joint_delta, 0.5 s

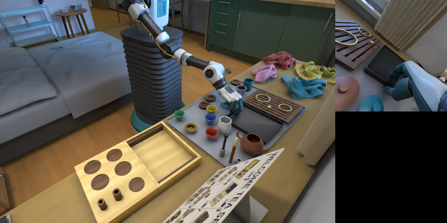R joints 50 -3 43 -17 -37 19, 738 -219 22, 23 -4 -97, 96 -15 23, 11, tips 15 34 124, 24 60 125, 6 60 126, -10 40 66, -22 39 60. Torso joints 261. Base. Camera 978 -969 631, -52 57 -63, 76 65 -4

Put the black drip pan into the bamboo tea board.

R499501490499508503490t500504499i500491500m500492499r500500500l500500500 B500500500
